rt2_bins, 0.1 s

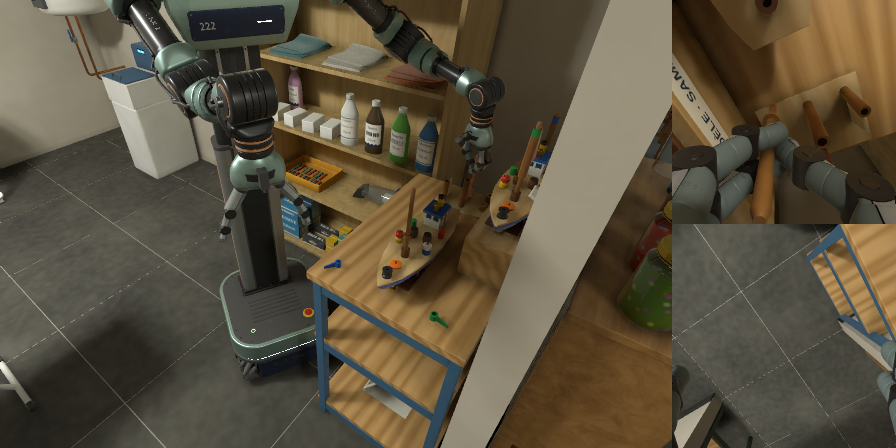R 614 -88 350, 0 0 -100, 0 100 0, 126, tips 0 -75 146, 12 74 147, -12 74 147. L 389 592 196, -5 12 -99, -100 -7 4, 0, tips 0 2 144, 12 -6 145, -12 -5 145. Base. Camera 1173 -185 785, -73 30 -62, 39 92 0

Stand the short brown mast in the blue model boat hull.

0 128 128 128 128 128 128 0 128 128 128 128 128 128 128 128 128 130 112 134 128 130 140 255 128 128 128 128 128 128 128 128 128 128 128 128
